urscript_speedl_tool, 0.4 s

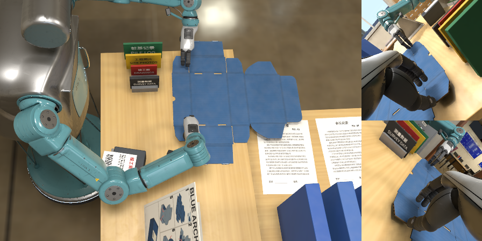R 116 1413 593, 0 98 20, 0 -20 98, 35, tips 14 18 125, 21 68 125, 4 68 125. L 104 1411 902, 1 98 -20, -1 20 98, 34, tips 14 -19 125, 21 -68 125, 4 -68 125. Base. Camera 1453, 6 91 41, 100 -6 0

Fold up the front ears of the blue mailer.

speedl(in_tool([0.001, 0.058, -0.050, 0.00, 0.00, 0.00]), a=5) # right
rq_move(200) # right
set_thumb([0.003, 0.013, -0.002]) # right
set_index([0.000, 0.000, 0.000]) # right
set_middle([0.000, 0.000, 0.000]) # right
speedl(in_tool([-0.002, -0.059, -0.049, 0.00, 0.00, 0.00]), a=5) # left
rq_move(203) # left
set_thumb([0.002, -0.012, -0.002]) # left
set_index([0.000, 0.000, 0.000]) # left
set_middle([0.000, 0.000, 0.000]) # left
set_base([0.000, 0.000, 0.000])
